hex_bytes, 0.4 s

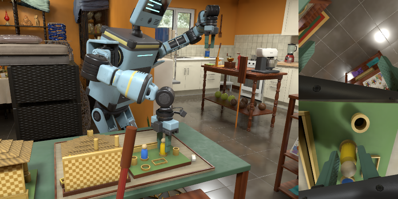R 65 408 831, 0 100 0, 64 0 -77, 33. L 378 20 1456, 0 100 0, 52 0 85, 110. Base. Camera 467, 0 25 97, 100 -2 0

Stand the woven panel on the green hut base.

8018007AB800800800A8C800800800800800800000800800800
